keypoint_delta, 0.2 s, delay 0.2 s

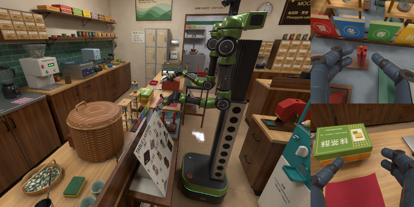R 90 472 1619, -74 53 42, 41 -14 90, 65, tips 0 -42 145, 12 41 146, -12 41 146. L 17 587 1160, -76 64 11, 18 4 98, 33, tips 0 26 145, 12 -24 147, -12 -25 146. Base. Camera 1611, 1 42 91, 100 -1 0

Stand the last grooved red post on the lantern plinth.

R500500500498501496502499504t500500500i500500500m500500500 L486518502497499484503500515t500492500i500510500m500508500 B500500500
